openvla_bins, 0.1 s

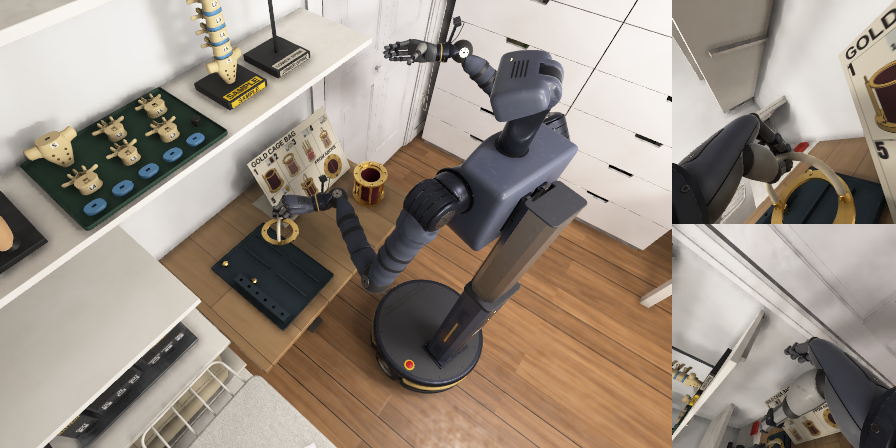R 212 -572 1276, -82 49 -30, -56 -63 54, 96, tips 15 -12 123, 21 106 124, 4 106 125, -13 107 122, -28 104 102. L -207 -33 1311, -72 51 47, 66 31 68, 0, tips 12 -37 124, 23 -48 125, 6 -47 123, -9 -41 57, -21 -40 52. Base. Camera 2058, 0 -57 -82

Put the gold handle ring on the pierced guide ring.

128 128 128 128 128 128 255 128 128 128 128 128 128 128 128 128 128 128 128 128 128 128 136 120 126 129 136 140 0 128 128 128 128 128 128 128 128 128 128 128 128 128 128 128 128 128 128
